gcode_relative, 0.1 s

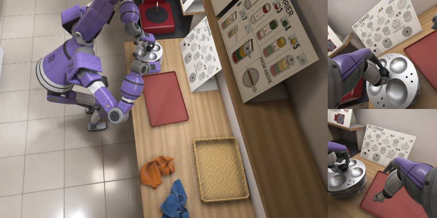R 470 -195 193, -2 40 -91, 100 5 0, 52, tips 14 1 125, 15 92 126, 6 44 74, -10 40 66. L 489 -11 156, -1 1 -100, -100 -8 1, 15, tips 16 -26 124, 15 -68 125, 6 -44 72, -10 -40 64. Base. Camera 245 -1101 1551, 16 41 -90, 97 -22 7

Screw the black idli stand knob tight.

T1 G91 G1 X0.0 Y0.0 Z0.0 A0.0 B0.0 C0.0 S51.6
T2 G91 G1 X0.0 Y0.0 Z0.0 A0.2 B0.0 C-11.2 S0.2
T2 M100 (middle) 0.1 -0.1 -1.8
T2 M100 (ring) 0.0 0.0 -1.8
